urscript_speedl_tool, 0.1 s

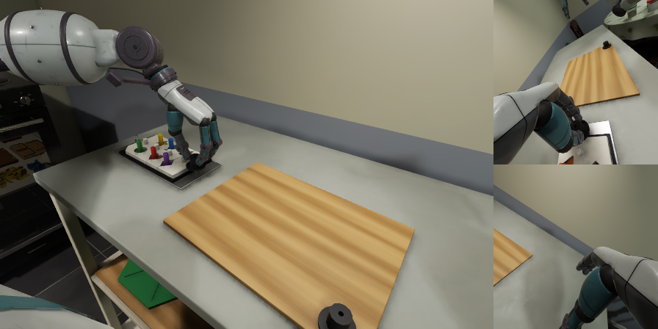R 388 131 99, 0 100 1, 60 0 80, 119, tips 21 -14 152, 30 130 154, 6 130 155. L -117 304 552, -1 100 0, -97 -1 26, 17, tips 21 -38 153, 34 -76 154, 9 -75 154. Camera 362, 1 51 86, 100 -3 0

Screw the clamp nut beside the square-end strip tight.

speedl(in_tool([0.000, 0.000, 0.000, 0.00, 0.00, 0.00]), a=5) # right
rq_move(0) # right
set_thumb([0.000, 0.000, 0.000]) # right
set_index([0.000, 0.000, 0.000]) # right
set_middle([0.000, 0.000, 0.000]) # right
speedl(in_tool([0.000, -0.005, -0.009, -0.04, -0.01, -1.21]), a=5) # left
rq_move(250) # left
set_thumb([0.000, 0.000, 0.000]) # left
set_index([0.000, 0.000, 0.000]) # left
set_middle([0.000, 0.000, 0.000]) # left
